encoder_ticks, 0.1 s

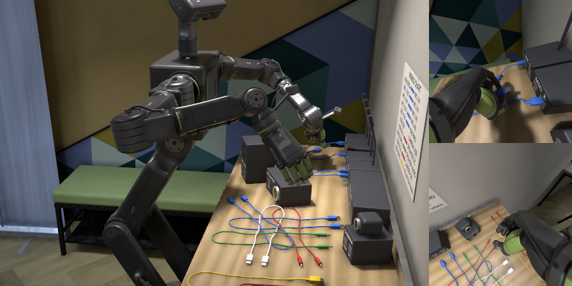R joints 93 96 -82 126 -108 71 -82, 417 -393 290, 29 46 -84, 60 -77 -21, 19, tips 15 30 125, 21 64 125, 4 64 125, -12 65 122, -27 67 109. L joints 74 54 -103 97 -138 95 -16, 482 418 60, 34 13 -93, 25 -97 -5, 4, tips 18 -33 107, 19 -59 109, 6 -44 64, -10 -42 56, -22 -42 51. Torso joints 460. Base. Camera 440 -1563 794, -20 92 -35, 98 21 0
3110,3139,1115,3481,822,2860,1119,19,15,30,125,21,64,125,4,64,125,-12,65,122,-27,67,109,2888,2667,874,3151,477,3124,1865,4,18,-33,107,19,-59,109,6,-44,64,-10,-42,56,-22,-42,51,460,0,0,2048

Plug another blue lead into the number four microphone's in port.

3111,3139,1116,3481,823,2861,1119,20,15,30,125,21,64,125,4,64,125,-12,65,122,-28,67,109,2915,2628,847,3220,436,3187,1916,0,19,-47,99,21,-45,100,6,-45,63,-10,-42,56,-21,-41,51,460,0,0,2048
